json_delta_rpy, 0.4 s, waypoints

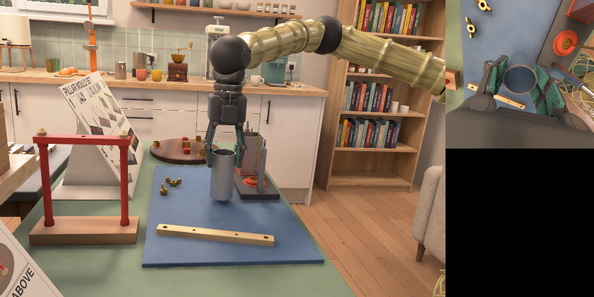R 792 65 122, -1 0 -100, -96 -29 1, 54. Camera 692 850 378, 13 -95 -28, -99 -15 7

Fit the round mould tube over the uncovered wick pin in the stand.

{"arm": {"position": {"x": -22.0, "y": -31.6, "z": 113.4}, "grip": 0.39}}
